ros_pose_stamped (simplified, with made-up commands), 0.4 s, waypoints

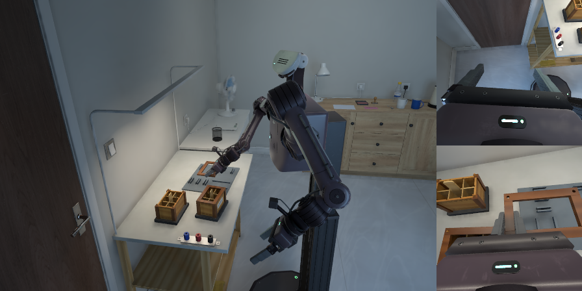R 434 -340 164, 69 -25 -68, -33 -94 0, 19. L 269 510 377, 65 -21 -73, -38 -92 -8, 110. Base. Camera 394 1252 1055, -2 -91 -41, -100 4 -4
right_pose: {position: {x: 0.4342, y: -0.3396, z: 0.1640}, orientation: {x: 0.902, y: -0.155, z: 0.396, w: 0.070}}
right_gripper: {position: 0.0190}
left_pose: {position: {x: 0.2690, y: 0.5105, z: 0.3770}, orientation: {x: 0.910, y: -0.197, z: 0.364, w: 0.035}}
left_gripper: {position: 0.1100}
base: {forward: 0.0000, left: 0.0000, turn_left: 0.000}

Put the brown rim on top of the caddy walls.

right_pose: {position: {x: 0.5375, y: -0.2335, z: 0.1653}, orientation: {x: 0.904, y: -0.146, z: 0.397, w: 0.066}}
right_gripper: {position: 0.0000}
left_pose: {position: {x: 0.2693, y: 0.5106, z: 0.3769}, orientation: {x: 0.910, y: -0.197, z: 0.364, w: 0.036}}
